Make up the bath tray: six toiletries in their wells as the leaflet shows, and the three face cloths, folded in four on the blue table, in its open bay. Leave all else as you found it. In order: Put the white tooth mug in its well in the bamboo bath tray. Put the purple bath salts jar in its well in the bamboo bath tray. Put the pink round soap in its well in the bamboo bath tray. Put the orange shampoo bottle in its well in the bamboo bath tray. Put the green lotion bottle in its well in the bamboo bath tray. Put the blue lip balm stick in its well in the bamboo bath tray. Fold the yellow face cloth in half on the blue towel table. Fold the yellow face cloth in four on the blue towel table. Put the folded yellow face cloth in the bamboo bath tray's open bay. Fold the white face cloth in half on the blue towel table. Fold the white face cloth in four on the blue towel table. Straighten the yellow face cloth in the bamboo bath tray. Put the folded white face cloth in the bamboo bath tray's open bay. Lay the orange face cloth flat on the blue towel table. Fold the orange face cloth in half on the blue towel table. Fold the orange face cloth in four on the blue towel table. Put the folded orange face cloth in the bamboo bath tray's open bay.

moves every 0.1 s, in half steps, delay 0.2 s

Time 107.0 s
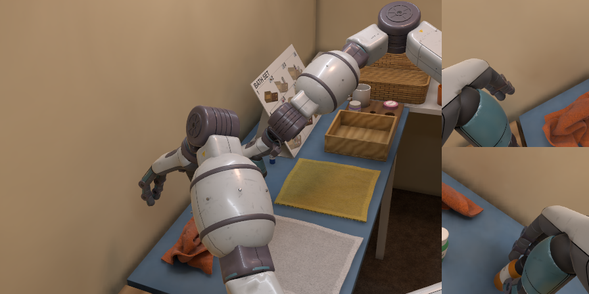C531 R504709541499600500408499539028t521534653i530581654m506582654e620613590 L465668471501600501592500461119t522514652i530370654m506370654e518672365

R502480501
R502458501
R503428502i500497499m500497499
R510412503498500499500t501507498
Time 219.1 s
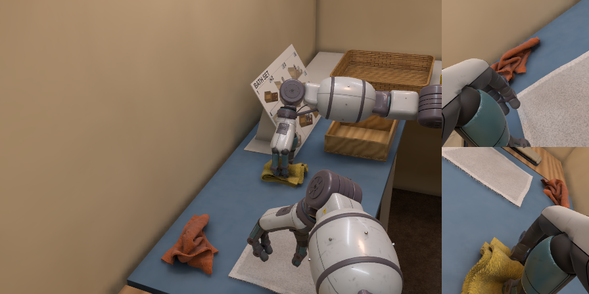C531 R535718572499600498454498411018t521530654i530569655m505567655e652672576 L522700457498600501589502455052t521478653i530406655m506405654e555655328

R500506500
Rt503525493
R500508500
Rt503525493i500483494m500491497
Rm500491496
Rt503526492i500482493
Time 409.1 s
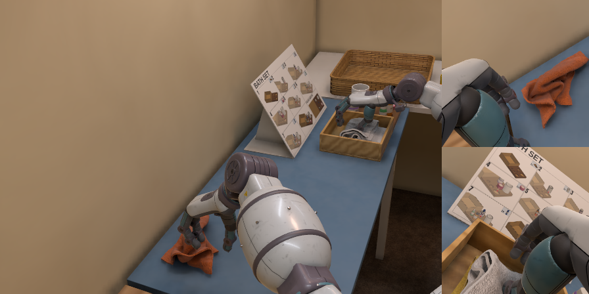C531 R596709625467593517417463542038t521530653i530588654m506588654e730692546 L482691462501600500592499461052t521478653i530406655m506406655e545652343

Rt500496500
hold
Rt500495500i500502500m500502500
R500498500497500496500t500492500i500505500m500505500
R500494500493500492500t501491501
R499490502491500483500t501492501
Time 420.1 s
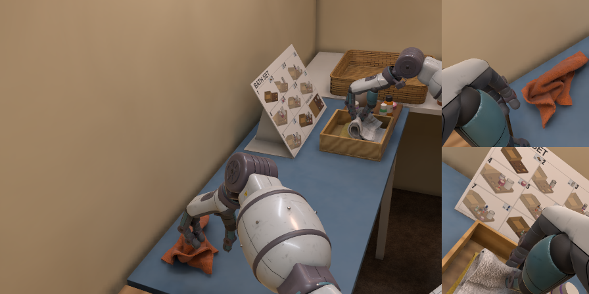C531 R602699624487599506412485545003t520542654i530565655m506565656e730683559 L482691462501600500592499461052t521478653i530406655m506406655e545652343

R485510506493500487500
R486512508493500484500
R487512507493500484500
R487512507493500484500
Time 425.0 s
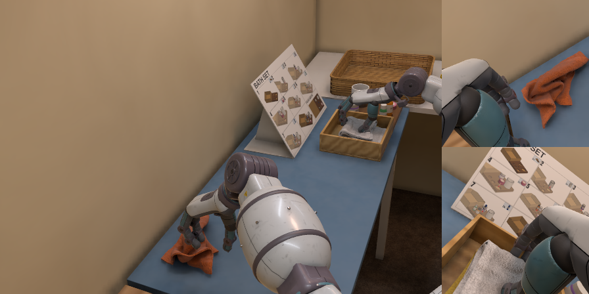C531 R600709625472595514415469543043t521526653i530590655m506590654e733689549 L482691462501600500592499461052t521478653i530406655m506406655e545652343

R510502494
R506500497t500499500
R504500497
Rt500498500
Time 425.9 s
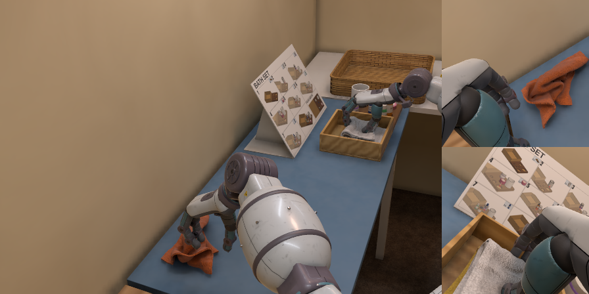C531 R603709623472595514415468543043t521526653i530590655m506590654e736689547 L482691462501600500592499461052t521478653i530406655m506406655e545652343

R509492496507500513500
R512496495506500510500
R513496493
R513500493
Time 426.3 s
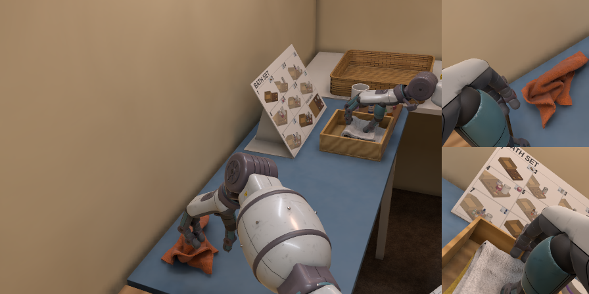C531 R604707623464592518418460541045t521525654i530590655m506590654e739691542 L482691462501600500592499461052t521478653i530406655m506406655e545652343

R513500493
R512502495t500500499
R509500496
hold
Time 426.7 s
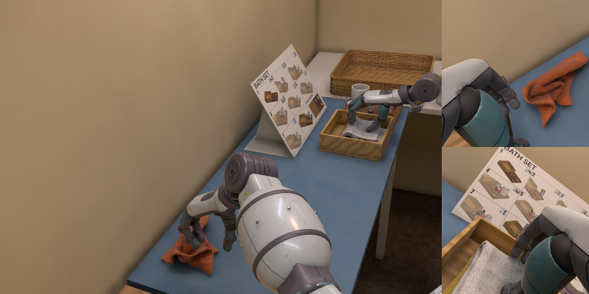C531 R607707621464591519418459541044t521525654i530590655m506590654e741690540 L482691462501600500592499461052t521478653i530406655m506406655e545652343

hold
hold
R500496500498500499500
R500490500497500496500
R500480500t500500501e492498510
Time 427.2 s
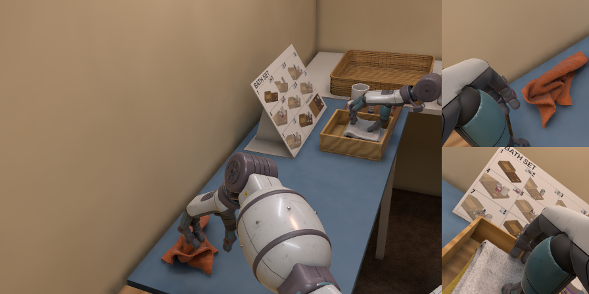C531 R608707621464591518418460541044t521526653i530590655m506590654e742690539 L482691462501600500592499461052t521478653i530406655m506406655e545652343

R499476502498502495500
R498474499497502494500t500501500
R498472499497500494500
R497476501497500496500
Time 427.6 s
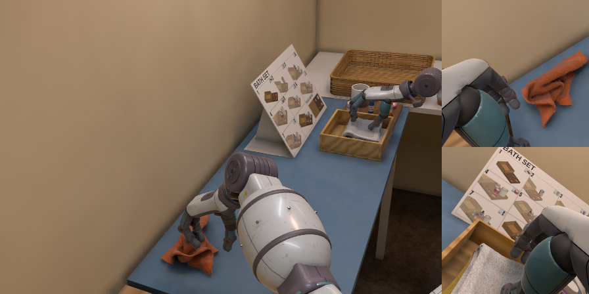C531 R608703621467593517417463542044t521526654i530590655m506590654e740689542 L482691462501600500592499461052t521478653i530406655m506406655e545652343

R499484502497500496500
hold
R500496500
hold
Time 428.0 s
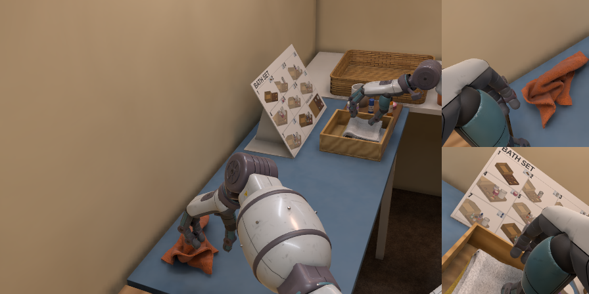C531 R608699621470594515416466543043t521526653i530590655m506590654e740688545 L482691462501600500592499461052t521478653i530406655m506406655e545652343

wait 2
R497490496498498495500
R493476492495498488500
R489458487492496482500
R488452484488496477500
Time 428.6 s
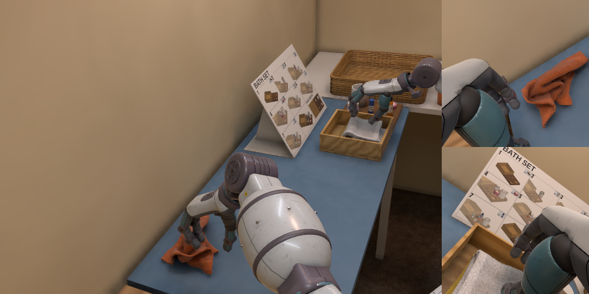C531 R607697620473595514415469542043t521526653i530590655m506590654e739685548 L482691462501600500592499461052t521478653i530406655m506406655e545652343

R489454487488496480500
R491464491493496484500
R498482495496498491500
R499492497
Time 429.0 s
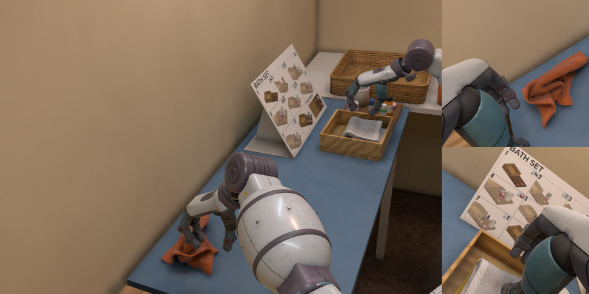C531 R606689618486599507411484542043t521526653i530590655m506590654e736677561 L482691462501600500592499461052t521478653i530406655m506406655e545652343

hold
hold
hold
R488498489500496500500t500501500i500499500 L501500503502502501500t501495500i500505500m500504500
R472496476500494500500t500504500i500497500m500499500 L501502507503502504500t501494500i500506500m500507500
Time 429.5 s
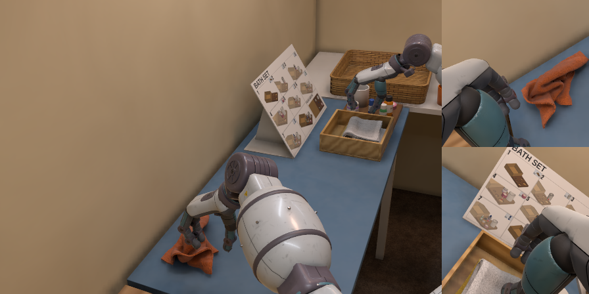C531 R606688617487599506410486542043t521526653i530590655m506590654e736676563 L482691462501600500592499461052t521478653i530406655m506406655e545652343

R454494459501490503500t500501500i500499500 L500504509503504506500t500494500i500506500m500506500
R442492447501486503500t500502500i500498500 L500506512503506506500t500496500i500506500m500505500
R435492441501484503500t500499500i501500500m500499500e462504520 L501506514505508507500t500496500i500505500m500505500
R432492442499486502500e457506520 L501506514505508507500t500496500
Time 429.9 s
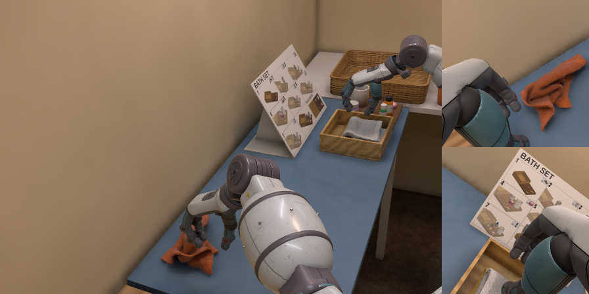C531 R598687610486599506408485536040t522528653i529588655m506589654e732675565 L482692464497600502591503459038t521471653i530413655m506413655e546653342

R433494440498486503500i500501500 L501506514504506509500t500496499i500504499m500502499
R435490441500486504500 L499502513504506509500t500499500i500501500m500501500
R435492441500484504500 L501506514505508507500t500499500
R435492441501484503500 L499506513505508507500i500499500
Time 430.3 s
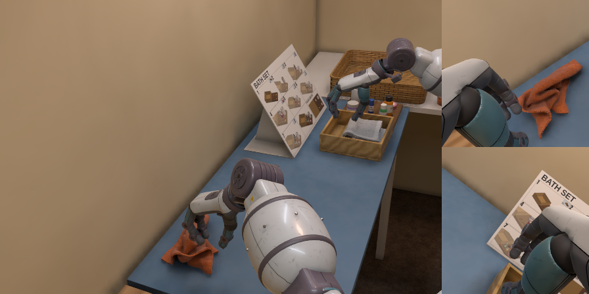C531 R584685598484599504405483526040t521528653i530588655m506588654e723676569 L482693467492600505589510455030t522467653i530418654m506417654e547654342

R434490443501484503500 L499506513507506508500
R435492441500486504500e441514508 L501506514507506508500
R434492443498486503500e436520504 L501506514505506507500
R433494440498486503500 L499504513504508509500
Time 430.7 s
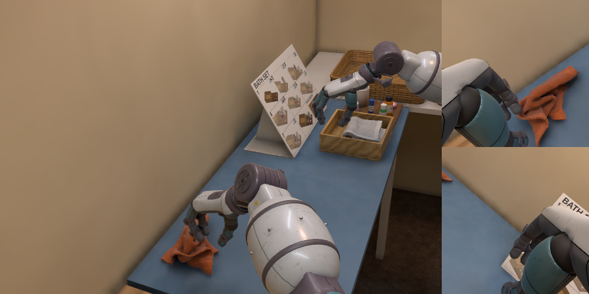C531 R571683586482598503403482516040t521528653i530588655m506588654e712677573 L482694470487599509586516451030t522467653i530417654m506417655e548656341

R431494443500486504500 L498504515504508509500
R430498445500486504500 L499506513505506507500
R430500450500480504500 L501506514505506507500
R429504451497474505500 L500506512505508507500
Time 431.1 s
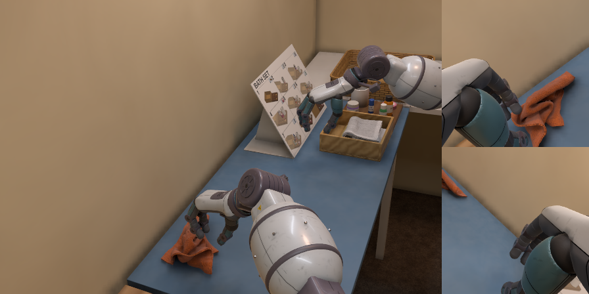C531 R557682574480598501402480507040t521528653i530588655m506588654e698680573 L481695473482597513582522447030t522467653i530417654m506417655e549658342

R427508455497472505500 L500508512505508507500
R424512456496472507500e429514488 L499506513507506508500
R423512457498472508500e426514484 L499508513507506508500
R423512457496472507500 L500508512504508509500
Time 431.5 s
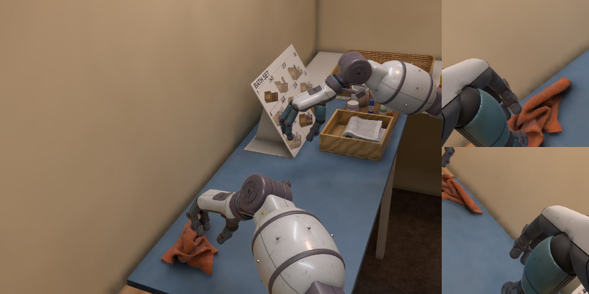C531 R542684564477597496403477489040t521528653i530588655m506588654e684682573 L481696476477596517578529445030t522467653i530417654m506417655e550659341

R424512460497474505500 L499510513504508509500
R424514460497474505500 L498510515507506508500
R423514457498472508500 L497512517508506507500
R423512457498472508500 L498510515506508506500
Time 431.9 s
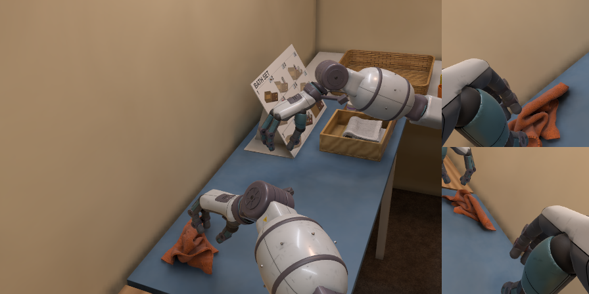C531 R526686556475596490408473471040t521528653i530588655m506588654e668683570 L481698479472594522573535442030t522467653i530417654m506417655e552662341

R423512457496474507500 L497512517506508506500
R422510459497474505500 L497514517508506507500
R422512459497474505500 L497516517508506507500
R424512460499474506500 L498514515507508508500
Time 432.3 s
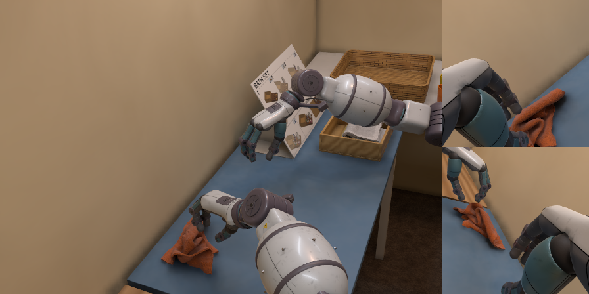C531 R511689547474595483417469455040t521528653i530588655m506588654e651682566 L480700482469591527569541440030t522467653i530417654m506417655e553664342

R427512459499474506500 L497514514505508507500
R432512462499472506500 L497516514506508506500
R438512468496470507500 L495512513508506507500
R443514471497472505500 L498514512508506507500
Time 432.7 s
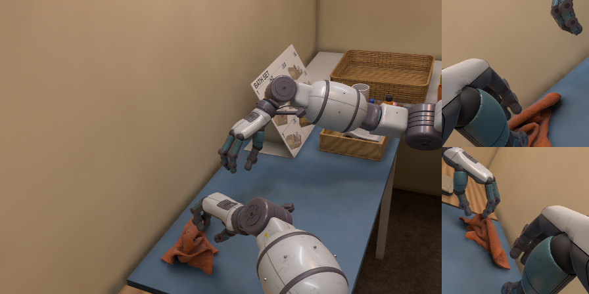C531 R496691538474594477428465440040t521528653i530588655m506588654e634679560 L480703486467589532564546438030t522467653i530417654m506417655e555667343

R441518467497478505500 L498514512508508507500
R433522460498486503500 L496514511505508507500e503508502
R429534458498490503500 L497516510506506506500e504508505
R429538458499490502500 L496520511504504505500
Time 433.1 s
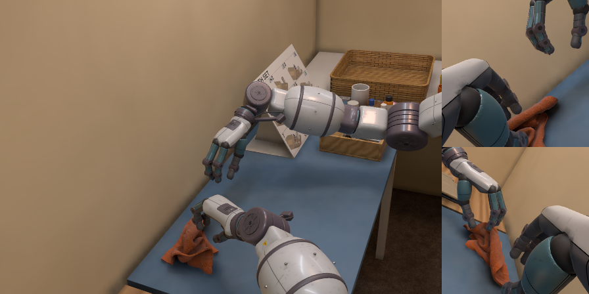C531 R484695531475592470440461430040t521528653i530588655m506588654e618674552 L479705488464585538558552438030t522467653i530417654m506417655e556670344

R430542461496486503500 L496522511
R432546462496484503500 L495526513
R439556466498488503500 L494530510
R448560471501492503500 L494528506
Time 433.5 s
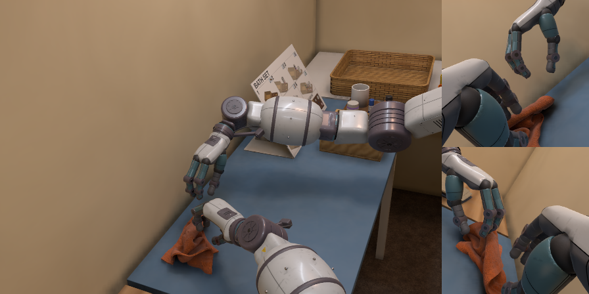C531 R470703523477591465448458426040t521528653i530588655m506588654e601666541 L478710491463584540556554438030t522467653i530417654m506417655e557672346

R469560481 L498524503
R486546492 L498516503
R497530501
L499504502
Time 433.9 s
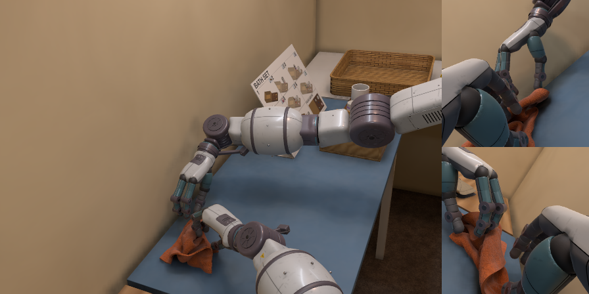C531 R462714519477591464451458424040t521528653i530588655m506588654e589656532 L477715492463584540556555438030t522467653i530417654m506417655e559675349

R499500502500500500500 L500500500
hold
hold
hold
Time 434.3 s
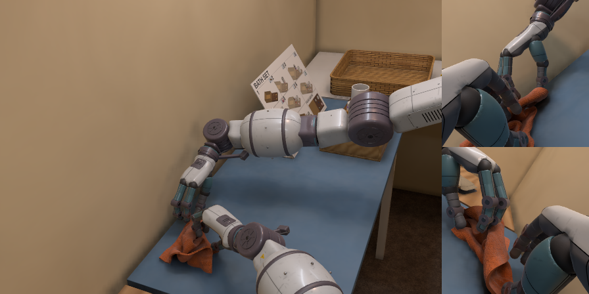C531 R462715519477591464451458424040t521528653i530588655m506588654e588655531 L477715492463584540556555438030t522467653i530417654m506417655e559675349

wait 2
R500502500 L500504500
R500506500 L500506500
R500508500 L500510500
R500508500 L500508500
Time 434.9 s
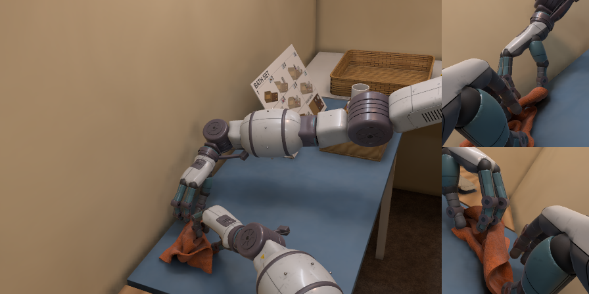C531 R462716519477591464451458424040t521528653i530588655m506588654e588655531 L477716492463584540556555438030t522467653i530417654m506417655e559675349

R500508500 L500508500
hold
R501504498 L500504500
hold
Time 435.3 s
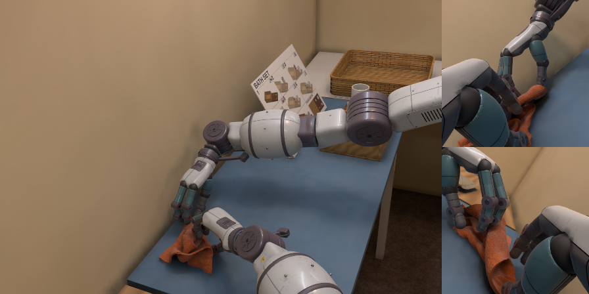C531 R462717519477591464451458424040t521528653i530588655m506588654e587654530 L477717492463584540556555438030t522467653i530417654m506417655e560676349

R500504500 L500504500
hold
hold
R500504500 L499502502t500501500
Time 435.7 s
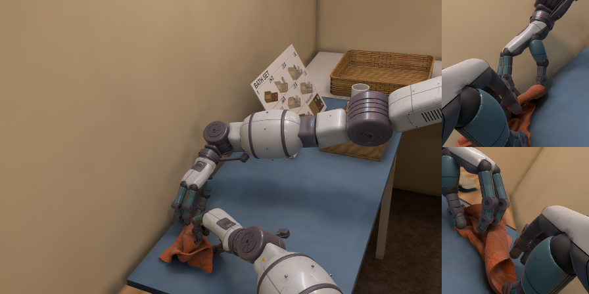C531 R462717519477591465451458424039t522529653i530588655m506588654e587654530 L477717492463584540556555438029t522467653i530417654m506417655e560676349

Rt500498501
Lt499502500
L500502500
hold
Rt499497500
Lt500502501
hold
L500502500
Rt499497501 L504502500t500503501
L510504499
Rt499496501 L515502497
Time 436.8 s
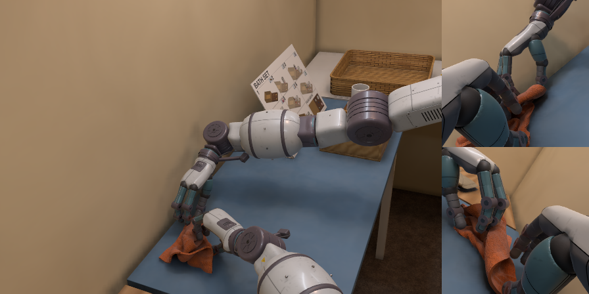C531 R462717519477591465451458424039t522529653i530588655m506588654e587654530 L477718492463584540556555438029t521466653i530417654m506417655e560677349

L517502494
Rt499496500 L520502493t501504500
L523504492t501504500
R500504500 L524504493
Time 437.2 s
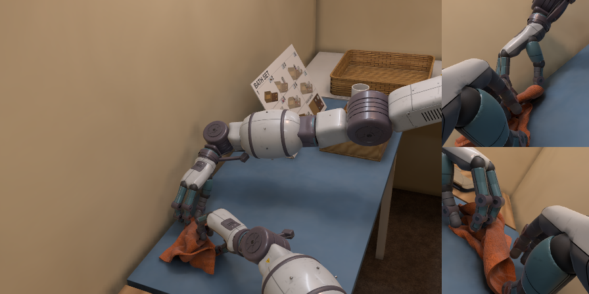C531 R462717519477591465451458424040t521528654i530588655m506588654e587654530 L481718491463584540556555438029t521466654i530417654m506417655e562678347

L523502492t501505500
Rt499496500 L522502494
L522504494t500504501
L524502495
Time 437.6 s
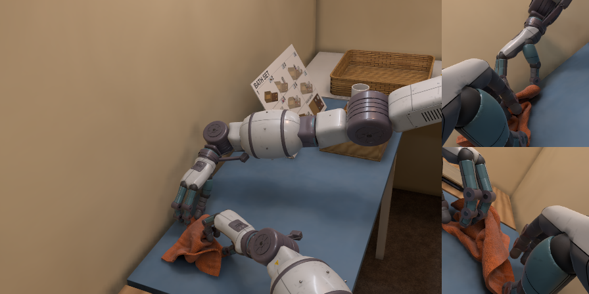C531 R462717519477591465451458424040t521528653i530588655m506588654e587654530 L485718490463584540556555438030t522467653i530417654m506417655e565679345

L524502493
L524504493
L524504493
L523504492
